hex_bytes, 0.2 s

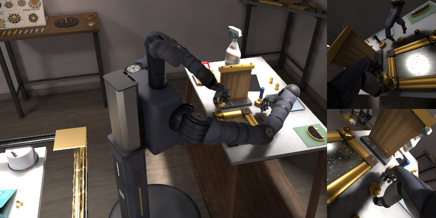R 526 1094 1393, 0 100 0, -42 0 91, 58, tips 15 10 124, 21 83 126, 4 83 125, -13 84 121, -28 85 109. L 277 1036 1415, 1 100 0, -83 1 -56, 40, tips 15 -20 124, 21 -74 125, 4 -75 125, -12 -69 122, -28 -71 109. Base. Camera 1887, -1 60 80, 100 2 0

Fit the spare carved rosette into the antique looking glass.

8008008068048077FD64680080080080080080080080080080080080080080080064591E7FA800800800BE6800800800800800800800800800800800800800800800800800800
